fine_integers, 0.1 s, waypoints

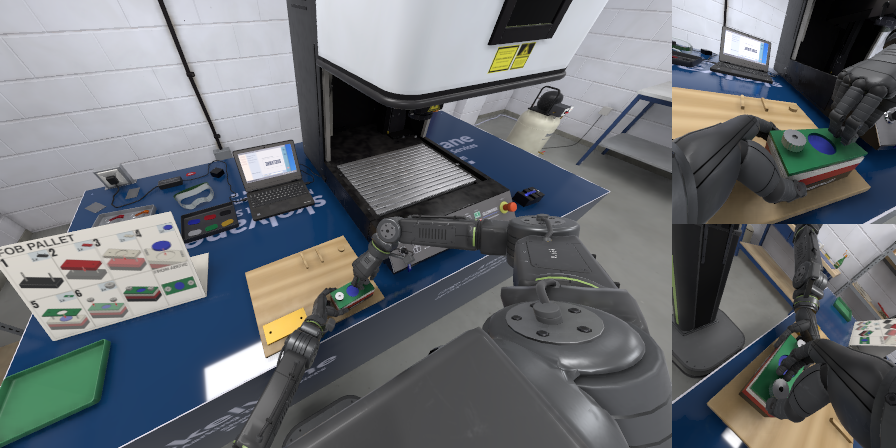R 393 -273 87, 1 -9 -100, -13 99 -10, 30, tips 13 17 104, 20 60 105, 5 60 105, -8 34 54, -18 33 47. L 389 -182 40, 0 -84 -55, -100 0 0, 52, tips 13 -8 104, 20 -73 105, 5 -72 105, -8 -36 47, -19 -35 43. Base. Head -26 47. Camera 125 -38 723, 61 -30 -73, -44 -90 0
39292,-27300,8655,-2125,31241,-1488,3027,1256,1743,10414,1971,6030,10487,549,6030,10470,-823,3431,5425,-1819,3338,4720,38929,-18196,3987,16255,-16152,8775,5197,1291,-823,10446,1972,-7318,10543,534,-7242,10512,-821,-3645,4707,-1861,-3493,4301,0,0,0,-4535,8210

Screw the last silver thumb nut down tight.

39350,-27149,8486,-8431,29993,-1329,2577,1284,2180,10415,1947,5904,10488,549,5948,10468,-825,3385,5553,-1734,3272,4996,38891,-18136,4135,16202,-16182,8696,3726,1292,-2838,10148,1868,-6205,10540,536,-6031,10307,-822,-3672,4662,-1858,-3493,4220,-25,-2,0,-4575,8127
